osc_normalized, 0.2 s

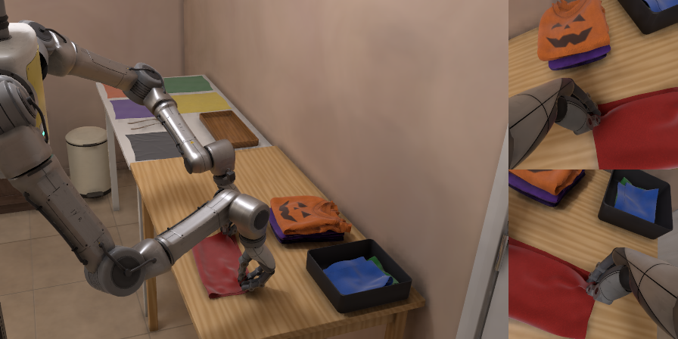R 586 -118 813, -47 21 -86, 87 -6 -50, 0, tips 18 48 132, 24 61 135, 6 57 134, -11 55 131. L 589 123 811, -42 -30 -86, -85 -21 49, 0, tips 18 -48 132, 24 -60 135, 6 -60 134, -11 -55 131. Base. Camera 289 -1330 1747, 23 87 -44, 97 -23 4

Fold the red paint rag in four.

[0.016, -0.006, -0.005, 0.000, 0.000, 0.000, 1.00, 0.000, 0.000, 0.000, 0.000, 0.000, 0.000, 0.000, 0.000, 0.000, 0.000, 0.000, 0.000, 0.018, -0.002, 0.002, 0.000, 0.000, 0.000, 1.00, 0.000, 0.000, 0.000, 0.000, 0.000, 0.000, 0.000, 0.000, 0.000, 0.000, 0.000, 0.000, 0.000, 0.000, 0.000]
